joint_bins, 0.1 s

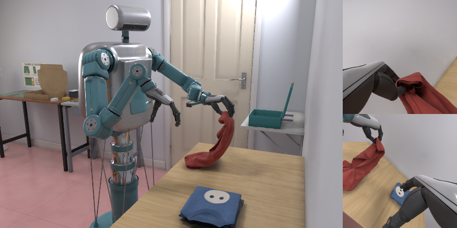R joints 20 26 -2 142 26 -114 24, 395 -262 270, 0 0 -100, 100 0 0, 96, tips 15 -12 123, 21 106 124, 4 106 125. L joints 58 21 -76 97 -18 -54 77, 596 -13 255, 63 -21 -75, -71 23 -67, 0, tips 15 -42 123, 16 -59 125, 4 -56 124. Torso joints 360. Base. Camera 901 -1299 580, -40 88 -24, 91 42 0

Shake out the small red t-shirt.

128 128 128 128 128 128 128 255 128 128 128 128 128 128 128 128 128 125 124 130 117 118 133 134 0 128 128 128 128 128 128 128 128 128 128 128 128 128
